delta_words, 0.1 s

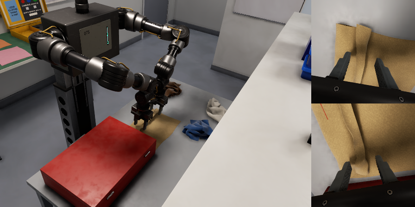R -25 892 977, -8 100 5, 83 9 -55, 51. L 60 892 1113, -7 100 5, 83 9 -56, 50. Base. Camera 941, 4 60 80, 100 -7 0

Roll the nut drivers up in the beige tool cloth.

R left 1 down 6 away 1 tipnear 3 tipright 4 L left 1 down 6 away 1 tipnear 2 tipright 4 B500500500
